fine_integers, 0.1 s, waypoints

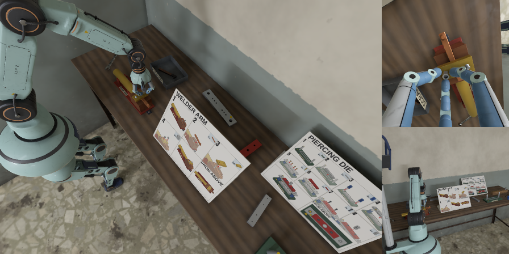R 442 -98 105, 0 0 -100, -67 74 0, 20, tips 0 -18 146, 16 9 146, -15 9 147. Base. Camera 213 -737 930, 32 36 -88, 81 -59 6
44242,-9757,10490,11250,-29284,-28,1987,0,-1767,14607,1561,919,14614,-1545,926,14666,0,0,0

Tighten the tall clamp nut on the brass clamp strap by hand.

44196,-9759,10445,11275,-29282,-20,1487,0,-1367,14707,1261,719,14715,-1145,626,14666,-11,29,0
